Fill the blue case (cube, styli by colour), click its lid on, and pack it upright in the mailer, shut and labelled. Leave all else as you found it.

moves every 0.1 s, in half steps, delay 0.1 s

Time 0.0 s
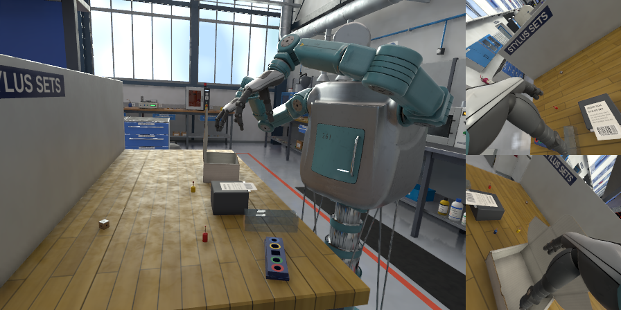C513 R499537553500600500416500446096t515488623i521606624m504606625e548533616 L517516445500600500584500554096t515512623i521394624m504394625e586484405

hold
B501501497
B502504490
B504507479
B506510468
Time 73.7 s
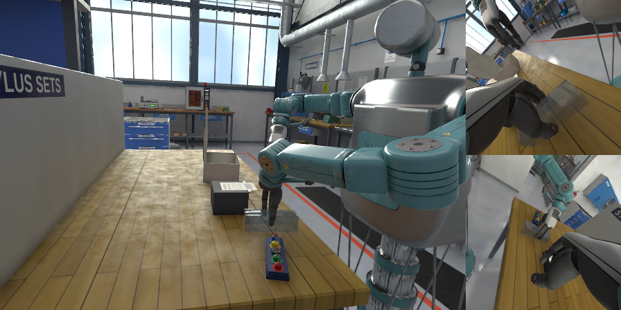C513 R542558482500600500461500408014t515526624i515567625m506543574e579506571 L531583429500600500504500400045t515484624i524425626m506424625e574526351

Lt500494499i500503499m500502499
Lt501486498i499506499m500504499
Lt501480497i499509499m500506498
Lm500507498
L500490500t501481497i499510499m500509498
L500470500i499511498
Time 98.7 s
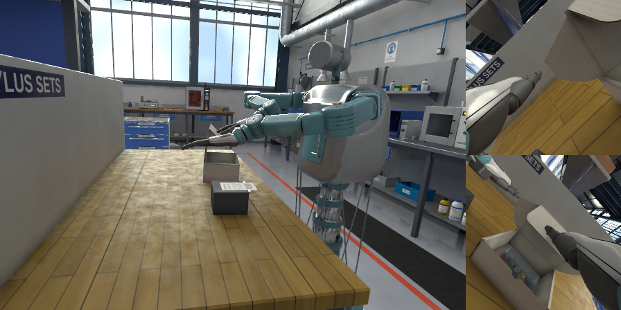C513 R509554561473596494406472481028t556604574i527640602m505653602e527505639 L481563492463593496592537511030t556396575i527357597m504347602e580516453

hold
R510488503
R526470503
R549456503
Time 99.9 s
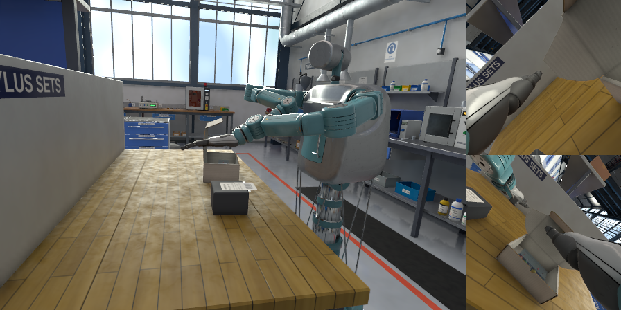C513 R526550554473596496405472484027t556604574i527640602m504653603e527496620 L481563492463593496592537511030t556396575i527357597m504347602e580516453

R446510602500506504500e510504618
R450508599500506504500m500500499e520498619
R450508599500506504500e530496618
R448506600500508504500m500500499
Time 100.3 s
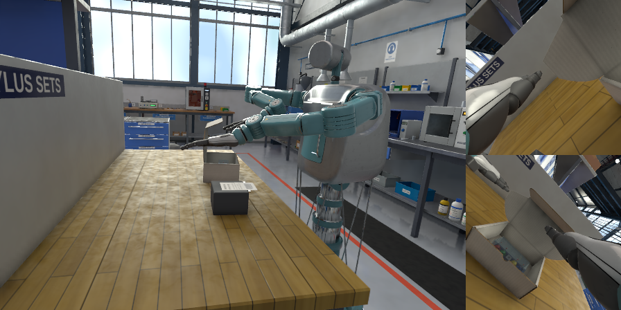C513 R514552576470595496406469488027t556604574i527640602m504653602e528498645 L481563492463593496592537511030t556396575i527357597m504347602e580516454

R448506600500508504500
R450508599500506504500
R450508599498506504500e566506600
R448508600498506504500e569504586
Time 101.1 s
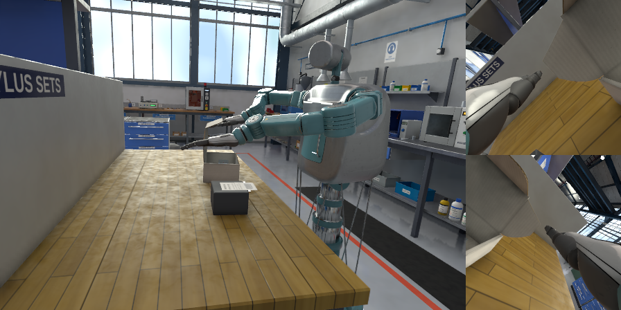C513 R490555616464593499407464498027t556604574i527640602m504653602e551500685 L481563492463593496592537511030t556396575i527357597m504347602e580516454

R419536498500502502500
R434530478
R457522474
R480510482
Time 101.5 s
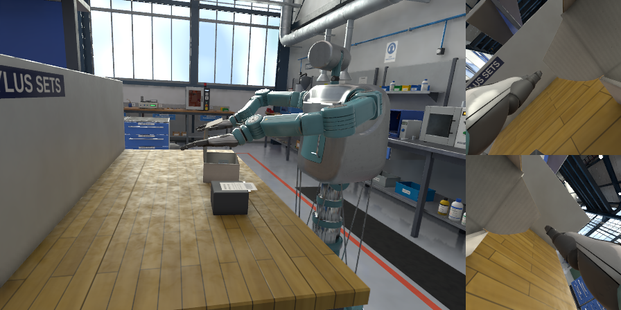C513 R475562617463593500407463499027t556604574i527640602m504653602e547502681 L480563492463593496592537511030t556396575i527357597m504347602e580516453

R495504492
hold
hold
hold
R502500484 L502500516
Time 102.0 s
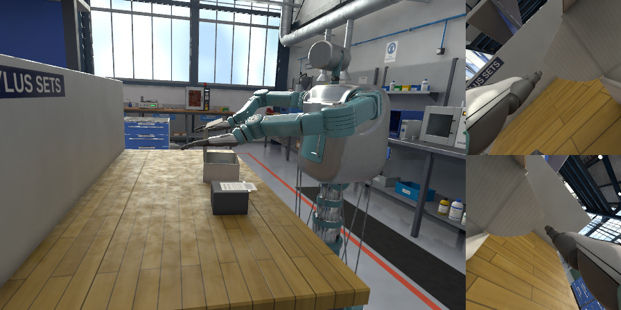C513 R473563615463593500407463499027t556604574i527640602m504653602e544503678 L481563492463593496592537511030t556396575i527357597m504347602e580516454

R507500469 L503500532
R519500468500496500500 L515500533500504500500
R534502477500494500500 L531502527500508500500
R544500480500492500500e502496502 L545502524500508500500
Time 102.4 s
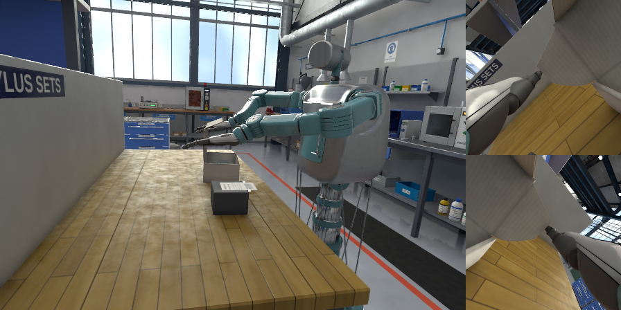C513 R475563610463593499407463498027t556604574i527640602m504653602e542503676 L482563497463593496592537510030t556396575i527357597m504347602e579517455

R550500473500490500500 L547500531500510500500t502500499
R547500463502490500500t505498500 L544500542498510500500
R542502456502490500500 L537500551498510500500
R531504453504486500500t508497500 L527502554498514498500t509503499e491496507
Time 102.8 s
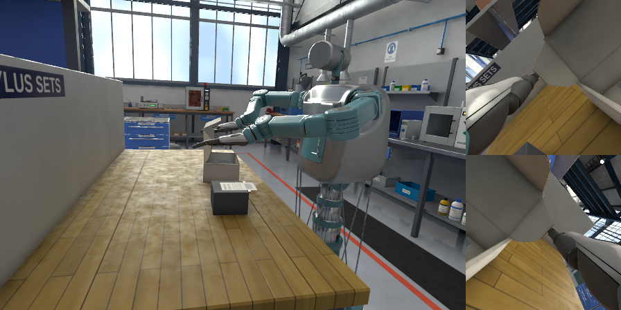C513 R485563606463593497408462494025t549606574i527640602m504653602e543504676 L491563502462593499592538505027t548394574i527357597m504347602e582518452

R518502454504482500500t507497500 L515502549496520498500t508503500
R503498472504474500500t506498500 L501500528496528500500t508503500
R489498491502466500500 L489500507498534500500
R482496502502462500500t505498499e525484530 L484498498498536498500
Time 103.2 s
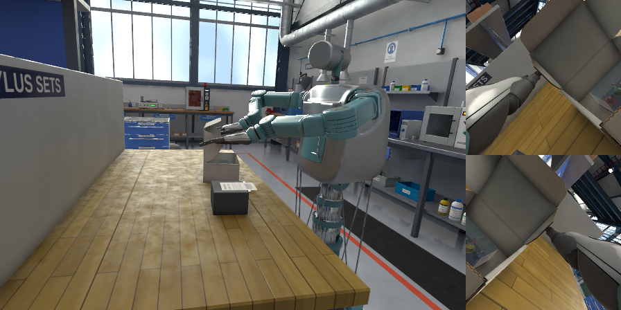C513 R489563597464593493410463478028t555604575i527640602m504653602e542504676 L494563512463593503592538489029t556396574i527357597m504347602e582516452

R482496504502462500500 L482496498496538498500
R482496502504462500500t504499499 L482496498496538500500
R482498502502462502500t503500499 L482498498498538500500
R482498500502462502500t507498499 L484500504498538500500t502501500
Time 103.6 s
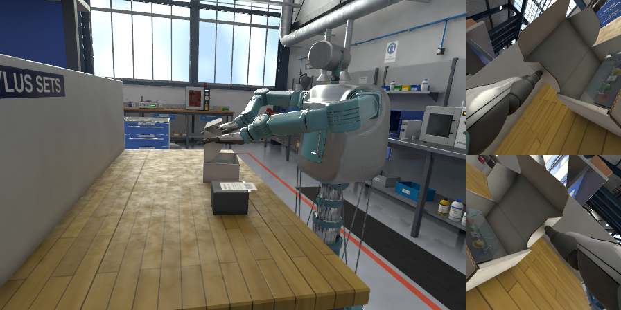C513 R485563597466593486418464456029t557603574i527640602m504653602e546501679 L491563511465593510587536467030t558397574i527357597m504347602e582511451

R482498498502464502500t502500499 L485500508498538502500
R485498495502470502500 L485502512498532502500t501500500
R488498497502476502500i500503496 L482494498498522504500i502500500e451390575
R490500497502478502500 L485490495496520504500e469436555
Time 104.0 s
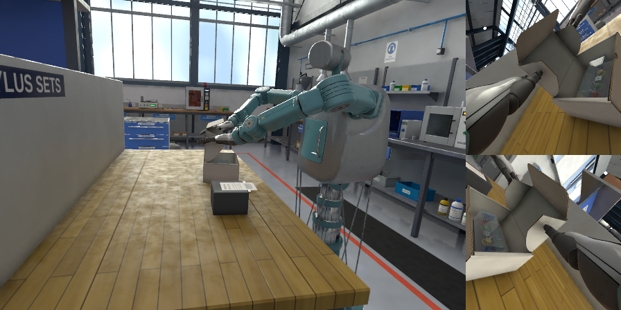C513 R481562597470593479433463435028t559603574i525640602m504653602e546497680 L487563512468593519574537444030t558397574i523357598m504347602e572488462

R491502495501478506500i502504495 L492498499494522505500t501500500i504499499e482490524
R491506493501478512500t500500501i503504495e498502498 L492508503495522511500t499500500i504498498e494524501
R501516494504482516500t499500501i505505494e503530506 L501520506497520514500e502544484
R518526494504488516500i505505493e512548515 L517526510497514514500t498499500i505498497e515552468
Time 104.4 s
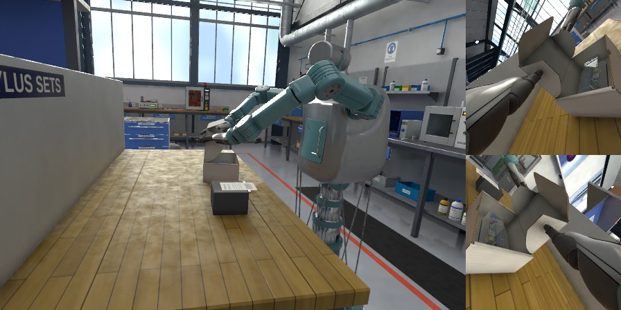C513 R479563597468591475444460427028t559603573i523639602m504653602e546497679 L484563511465592521564539434030t559397574i524358598m504347602e570488464

R530534495503492514500i506505493e518556518 L529536511497508512500t495498500i506498498
R531540493503492512500i506504494 L531542511495508511500t498499500
R529546493505490508500t499500500i507503494 L529546511493510509500t501500500
R529548493506490503500t498501500i507501496 L527546509492510505500t500500499i507504504
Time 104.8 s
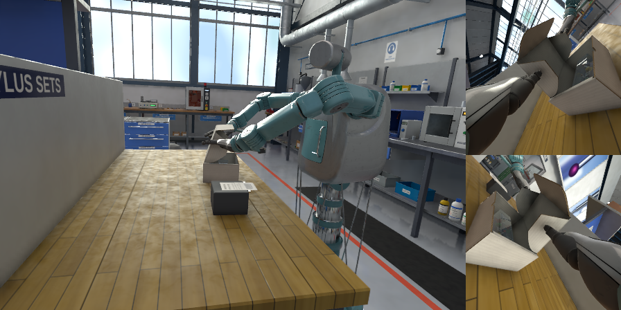C513 R483568597459587472454454424031t558603575i522645595m504653602e551511684 L488569511457587523555546430031t555396574i524352591m504347602e576501456

R527546493506490501500t497501500i508501496 L527546509494510501500i508505505
R525542491506490501500t497501500i509501496 L525544510492510499500t497499499i507505506
Rt497501500i509499498 Lt498499500i507503504
R497496492504500500500i507498501 L499500508496500498500t498500500i505503503
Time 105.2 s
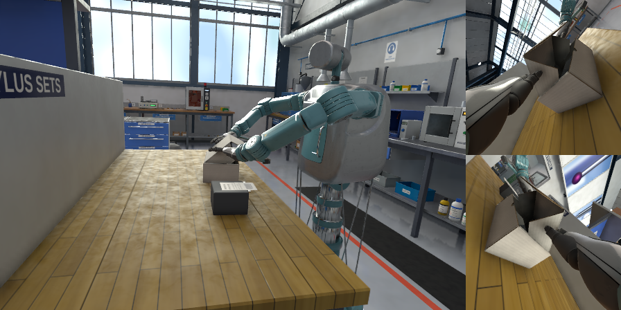C513 R488576597459587471460454421031t555604575i526647591m504653602e553516685 L493575511456586525549546426031t556396574i528354593m504347602e577506454

R483472496502506498500t499501499i505498503 L485478508498494496500t501501500i504504505
R476462496502510496500i503499503 L475468507497492494500t499500500i502505505
R472462501499510494500i502499502 L472466501497492492500t503501500
R475466509499508492500i502498502 L475470492497492492500i501502502
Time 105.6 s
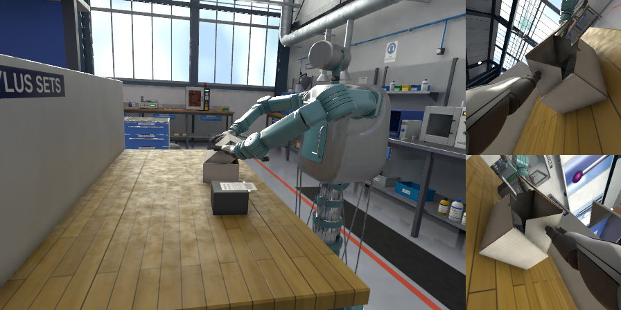C513 R485571597460587472456455422030t555604574i532645593m504653602e550510684 L490571512456587524552546428028t554396574i531358598m504347602e575500456

R478474522501506494500i496499502 L482476478497494492500i498500500
R480482542502504496500i494500502 L486484457t503501500i496498498
R483490552t501500500i494500502 L489488449t499500500i496498498e506490495
R484492546i497499502 L489492455t499499500i497498498e509508489
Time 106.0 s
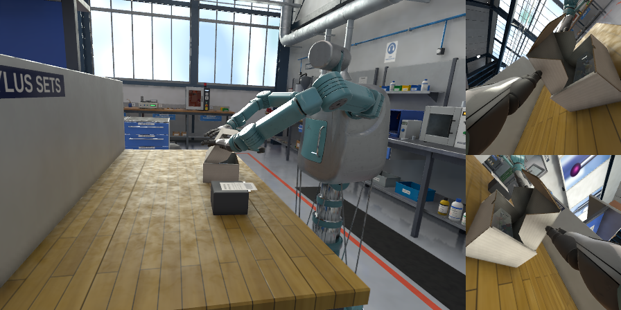C513 R480566603462589473452457423029t554604574i529644595m504653602e551503685 L486566505459589522556543429029t557397574i529358598m504347602e574495458

R489494531 L491496467
R493496515t501499500 L494498482
hold
hold
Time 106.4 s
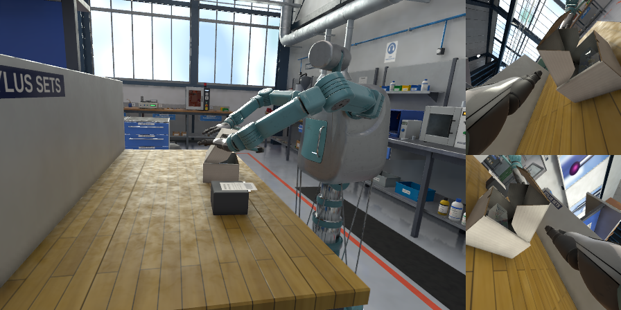C513 R478565608462589473452457423029t555604574i527643597m504653602e552501686 L484565499459589522556543429029t556396574i527357597m504347602e575496457

hold
hold
Rt499501500 Lt502502501i500501501
Lt515514509i499508509m500506506
Lt522543527i496521519m500518515
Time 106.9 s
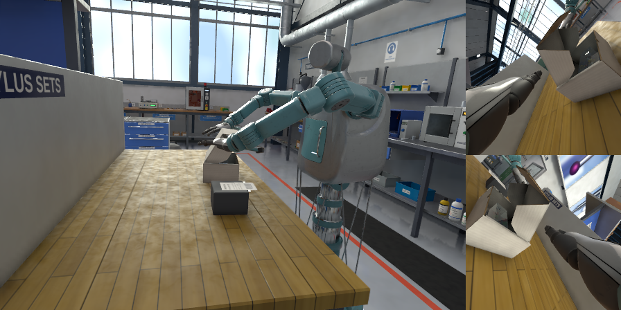C513 R478565608462589474452457423030t556603574i527643597m504653602e552501686 L484565499459589521556543429029t556396574i527357597m504347602e575496457

Lt505572543i495530523m500534520
Rt501500500 Lt465589542m500536516
Lt441578525i498519510m500525509
Lt450547507m500515503
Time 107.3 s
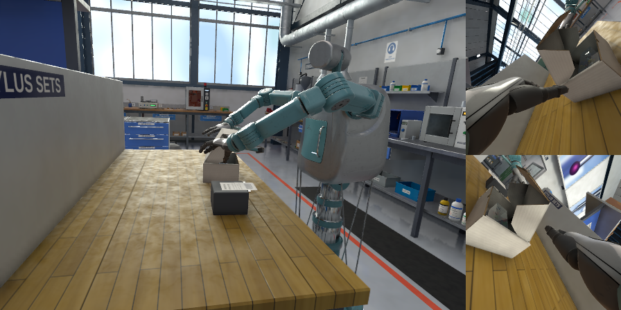C513 R478565608462589474452457423029t556604574i527643597m504653602e552501686 L484565499459589521556543429066t567463617i522384620m504379622e575496457

Lt473523497
Rt498500500 Lt490509497
R510502501 L500490500t496495500i500505501m500506500
R528508499t499500500 L500470500t498487501i500510501m500511500
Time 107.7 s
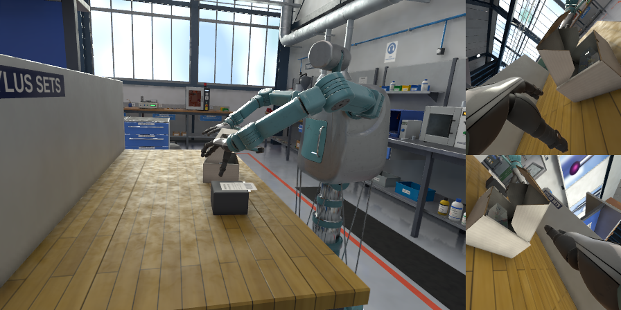C513 R478565608462589474452457423030t557603574i527643597m504653602e552501686 L484565499459589521556543429096t517511623i521395624m504393625e575496457

R552512499 L494446505502496500500t500484501i500511500m500512500e512472495
R575518503502500500500 L483422514502492502500t500488500i500508499m500512500e508462499
R591520507t499501500 L468414525504484502500t500496500i500508499m500510500e501458510
R598520514502498498500 L450418539506474503500t500498500i500505500m500505500e488466523
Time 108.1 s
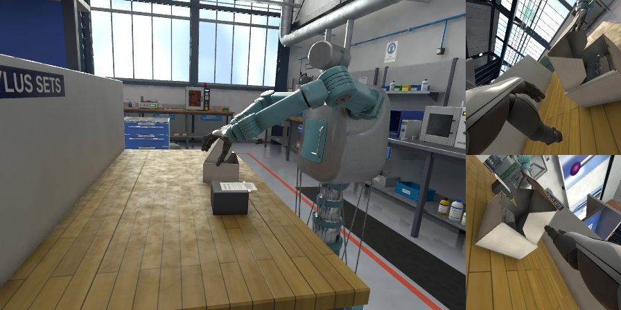C513 R491568609462589474452458423030t556603574i527643597m504653602e561505693 L482552501458588521559544433071t515494624i521408625m505408625e576487458

R596522519506496495500t501500500 L442428548510468503500t500497500i500501500m499500500e477472534
R588518515513492493500 L443430554510466501500t500492500i500502501m499500500
R563510510521490492500e527488513 L453436555510464497500t500499500i500502500m500501500
R528504501527486489500e494484501 L466442558511464493500t500495500i500506500m500504500
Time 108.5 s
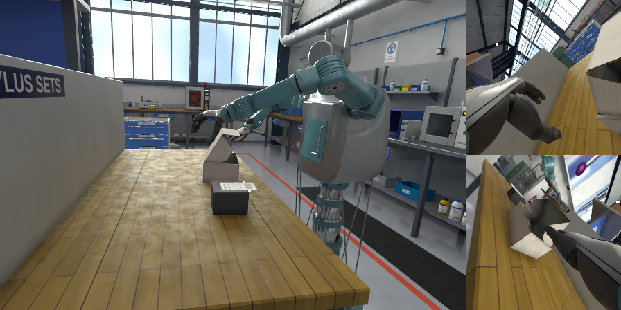C513 R510572613466592479454464419030t557604574i527643597m504653602e572505698 L470536511453587516572549451063t515490625i521412626m504411625e571480466

R500500496529484485500e460472484 L476450561511466489500t500503500i500501500m500502500
R479494492529484485500e443464471 L488456563509468485500t500503500m500501500
R475492490527486487500e445468469 L503464566508470481500i500498500e489444575
R479492492519490492500t499500500e457478474 L517472567506472477500e494460563
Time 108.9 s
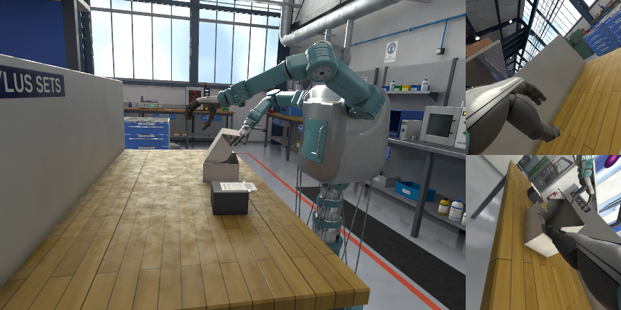C513 R509571613475597496461486409030t557604574i527643597m504653602e562499693 L466526523458590512586544474062t515491625i521414626m504414625e567468482

R485494493512494495500e474486482 L529482567503474474500e495476549
L541488568501476472500e494486541
L555494567499480470500e493496529
R500500500500500500500 L567498566497482466500e488508521
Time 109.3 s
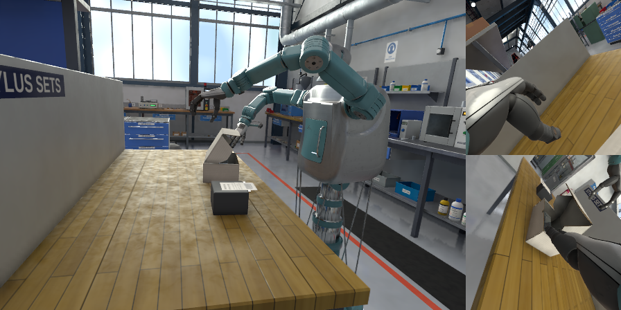C513 R507570612479598503464495407030t556604574i527643597m504653602e559497691 L472523536471595508595529491063t515492625i521414626m504414625e566465489

R500498500 L572500561496484464500
L578504559492488465500
L575518551493490469500
L560544540493494475500
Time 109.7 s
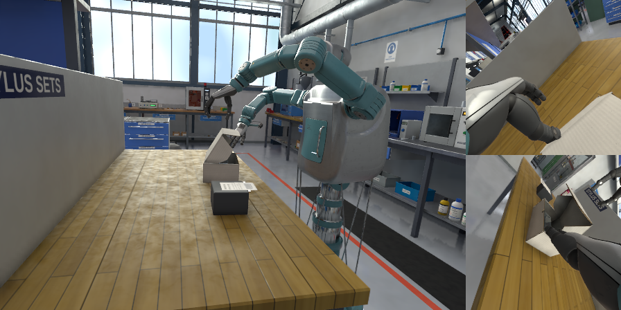C513 R507570612479598503464495407030t556604574i527643597m504653602e559497691 L487523549495600504600505502063t515492625i521414626m504414625e564464495

L536560523494496484500
L515558509497498492500e491512515
L504540502
hold
